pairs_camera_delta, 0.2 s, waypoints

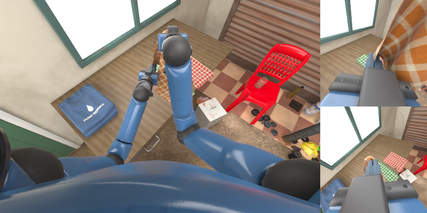R 38 -274 549, -2 -58 81, 100 -3 1, 2. L -36 -219 772, 21 -74 64, 98 20 -10, 6. Base. Camera 1744, 0 -47 -88

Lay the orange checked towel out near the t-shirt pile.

R: position x=-5 y=+7 z=-3 rotation rx=+0.0 ry=+0.6 rz=-1.2 grip=-1 | L: position x=-18 y=-8 z=-13 rotation rx=-1.0 ry=-5.5 rz=+5.9 grip=-6 | base forward=+0 left=+0 turn_left=+0.0
